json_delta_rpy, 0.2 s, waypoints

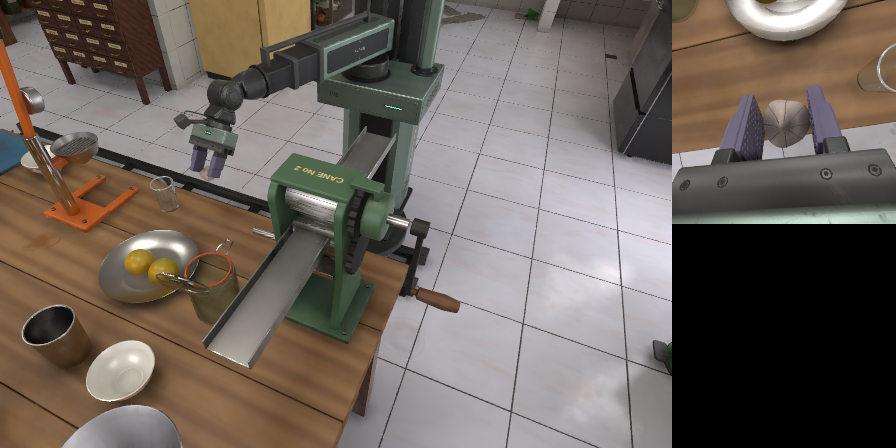R 672 -171 152, 64 -2 -77, -3 -100 0, 41. Base. Camera 1282 439 755, -66 -29 -70, -41 91 2

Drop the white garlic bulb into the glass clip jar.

{"arm": {"position": {"x": 16.4, "y": 22.5, "z": 6.6}, "rotation": {"roll": -0.3, "pitch": -3.0, "yaw": 2.0}, "grip": 0.39}}
